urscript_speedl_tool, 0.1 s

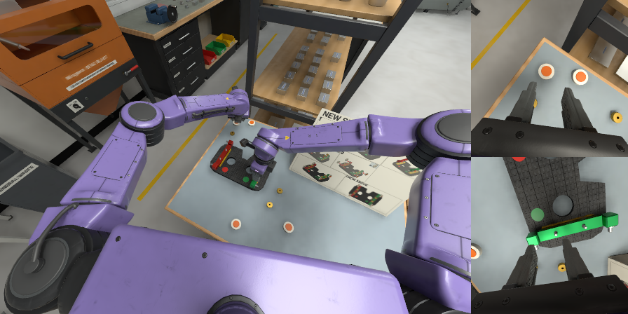R 96 578 281, 0 100 0, 53 0 85, 42. L 13 576 593, 1 87 50, 100 1 -3, 42. Base. Head 9 58. Camera 676, 0 85 53, 100 0 0

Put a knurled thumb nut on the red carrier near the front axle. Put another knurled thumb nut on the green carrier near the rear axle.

speedl(in_tool([0.000, 0.000, 0.000, 0.00, 0.00, 0.00]), a=5) # right
rq_move(140) # right
speedl(in_tool([0.000, 0.000, 0.000, 0.00, 0.00, 0.00]), a=5) # left
rq_move(140) # left
set_base([0.000, 0.000, -0.03])
set_head([0.00, 0.00])
